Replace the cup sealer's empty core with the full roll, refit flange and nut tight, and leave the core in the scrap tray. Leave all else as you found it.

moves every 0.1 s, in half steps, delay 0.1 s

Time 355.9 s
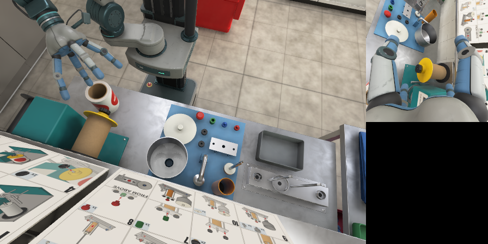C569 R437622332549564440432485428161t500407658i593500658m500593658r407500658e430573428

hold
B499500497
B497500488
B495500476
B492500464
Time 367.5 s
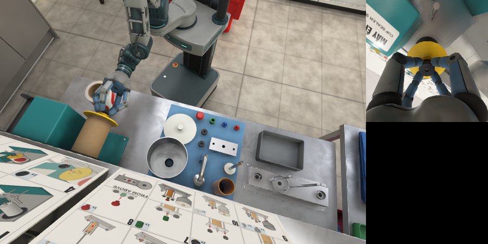C569 R436653319473500404596498473032t500474656i526500656m500525656r475500656e469588397

hold
Rt500517492i473499485m500474486r527499485
Rt500503499i495500498m500495498r505500498
Rt500498500i502500500m500502500r498500500
Rt500497500i504500500m500504500r496500500
Rt500495500i505500500m500506500r494500500
Rt500493501i507500501m500507501r493500501
Ri505500501
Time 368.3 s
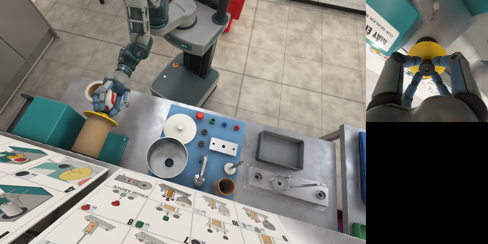C569 R437653319473500404596498473039t500471656i529500656m500529656r471500656e469588397

Rt500497501
R500500500497500491500
R500500503491500470500i501500500
R500500503485500443500r499500500
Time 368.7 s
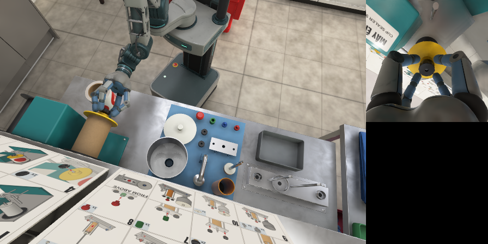C569 R437653319473500404596497473051t500465657i535500657m500535657r465500657e469588397

R500500503479500416500m500501500
R501500501473500399500
R501500501471500393500
R503500500471498393500
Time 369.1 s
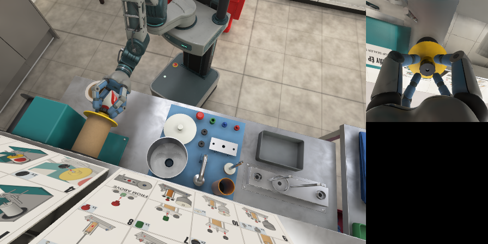C569 R436653320472500404578442478052t500465657i535500657m500535657r464500657e467587402

R501502501471498393500
R503502503471498393500
R503500500471498393500
R503500500471498393500
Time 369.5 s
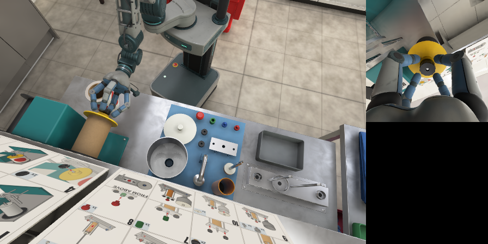C569 R436653320472500404512401497052t500465657i535500657m500536657r464500657e462586406

R500500500471500393500
R501500499471498393500
R501500499471498393500
R499500501471498393500
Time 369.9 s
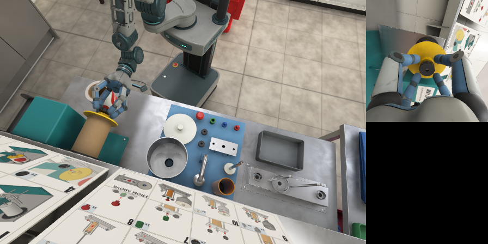C569 R437653320472500404439423518052t500465657i535500657m500536657r464500657e458586407

R500500500471498393500
R500500500471500393500
R500498500468500393500
R501500499468500393500
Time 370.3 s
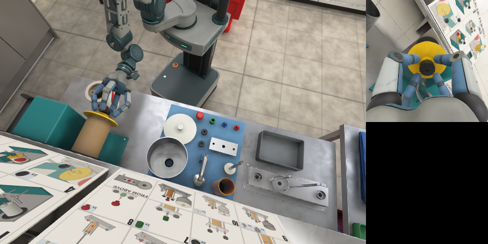C569 R436653320472501404404494528052t500465657i535500657m500536657r464500657e453589407

R500500500469498394500
R500500500469498394500
R499500499469500394500
R499500499471500393500e490512493
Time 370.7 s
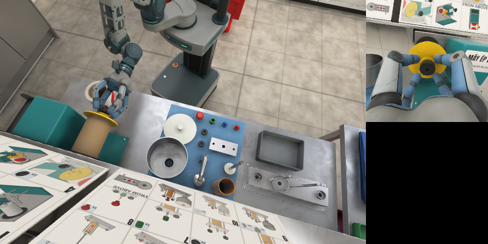C569 R437653320473500404431569520052t500465657i535500657m500536657r464500657e447593405

R500500497469500392500e499502499
R500498500468500393500e501498507
R500500500471500393500e501498501
R500498500475500409500e499502499
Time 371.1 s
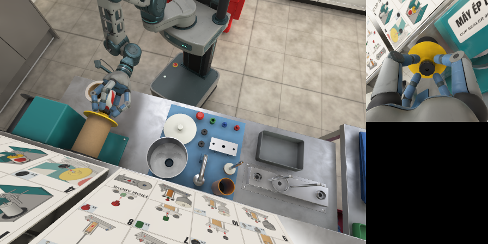C569 R437653320473500404501600500052t500465657i535500657m500536657r464500657e446595404

R503500500486500450500
R499500501496500484500
hold
hold
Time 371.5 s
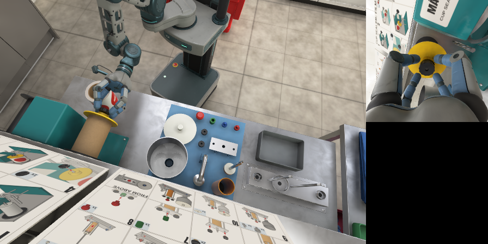C569 R436653320473500404542590488052t500465657i535500657m500536657r464500657e446595404

Rt500503500i497500500m500497500r503500500
R500500500t500511500i489500500m500489500r512500500
Rt500511500
Rt500505500i494500500m500494500r506500500
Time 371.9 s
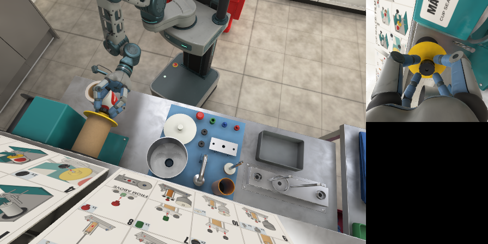C569 R437653320473500404542590488045t500468657i532500657m500532657r468500657e446595404

Rt500509495i486500493m500486493r514500493
Rt500521488i469500481m500469482r531500481
Rt500530481i457500468m500457469r543500468
R501500501504500519500i458500470m500459471
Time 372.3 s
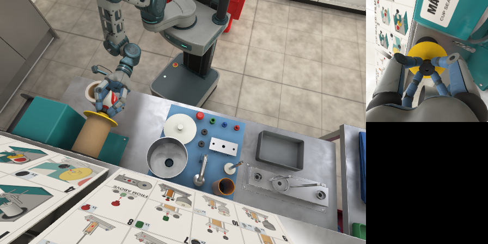C569 R437653320473500404542590488033t500474656i526500656m500526656r474500657e446595404

R501500501511500544500t500528483r542500470
R501500501520500571500
R503500503525500594500
R503500503529500607500
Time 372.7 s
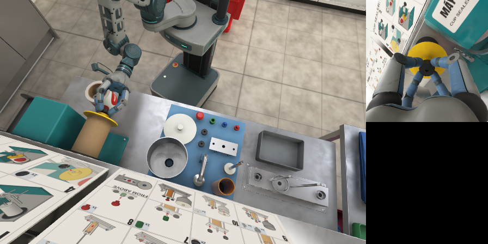C569 R436653319473500404515599496032t500475656i525500656m500525656r475500656e447594405

R501500501531500608500
R501500501531500608500
R503500503529500610500
R503500503529500610500
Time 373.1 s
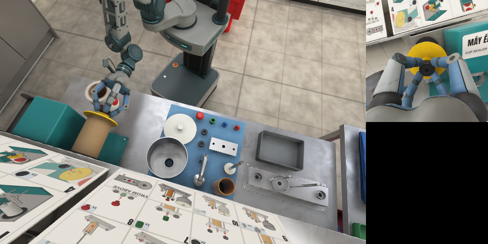C569 R436653319473500404442579516032t500475656i525500656m500525656r475500656e452589407

R503500503532500610500
R503500503532500610500
R503500503529500610500
R503500503529500610500
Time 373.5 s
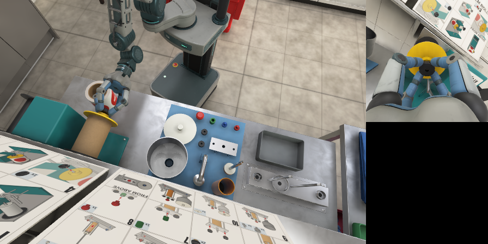C569 R436653320473500404404509527032t500475656i525500656m500525656r475500656e457587408

R503500503531500608500
R503500503531500608500e530496488
R503500503531500608500
R503500503532500610500
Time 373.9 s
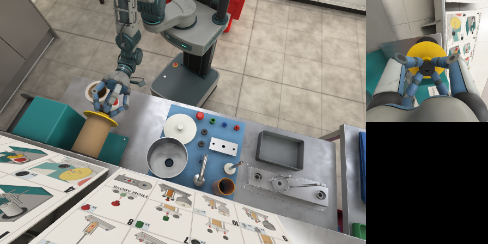C569 R436653320473500404422442522032t500475656i525500656m500525656r475500656e462586407

R503500503532500610500
R501500501529500610500
R500500503529500610500
R501500504531500608500
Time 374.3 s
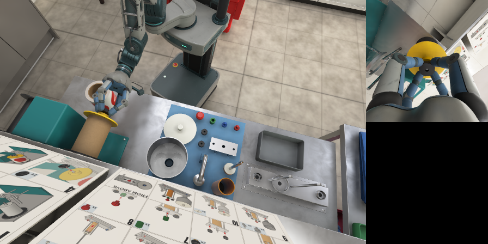C569 R436653320473500404488401503032t500475656i525500656m500525656r475500656e466587402

R501500501531502608500
R501500501529502610500
R501500501530500611500
R500500503531500608500
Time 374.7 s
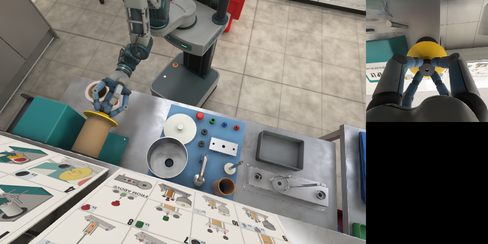C569 R437653320473500404562423483032t500475656i525500656m500525656r475500656e470589395

R500500503529502607500
R501500501520502574500
R501500501509500533500
hold
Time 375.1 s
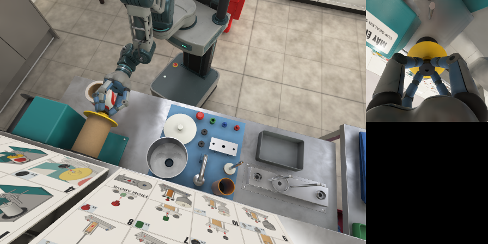C569 R437653320473500404596496473032t500475656i525500656m500525656r475500656e472591390

hold
Rt500524487i463499476m500464476r537499475
Rt500510495i483500492m500484492r517500492
Rt500499500i501500500m500501500r499500500
Rt500497500i503500500m500503500r497500500
Rt500496500i504500500m500504500r496500500
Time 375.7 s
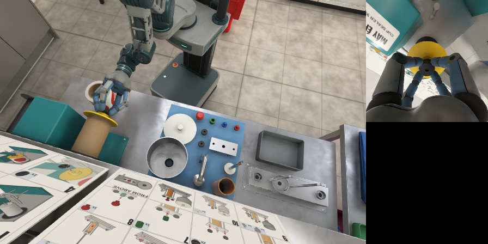C569 R437653320473500404596499473034t500473656i526500656m500526656r474500656e472591390

Rt500494500i506500500m500507500r493500500
Rt500493501i506500501m500507501r493500501
R499500501t500496501i505500501
R499500501500500497500
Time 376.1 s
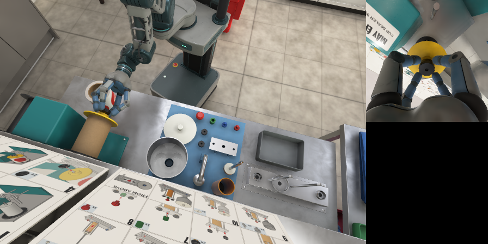C569 R437653320473500404596499473047t500467656i532500657m500533656r467500657e472591390

R500500500495500480500
R500500500487500457500
R500500500480500429500e498494510
R500500500475500406500
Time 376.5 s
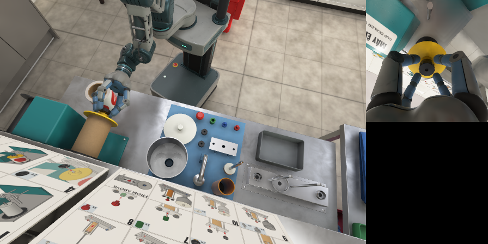C569 R437653320473500404595483474051t500465657i535500657m500535657r465500657e472590391

R501500501472500394500
R500500503471500393500
R501500501471500393500
R503502500472498392500
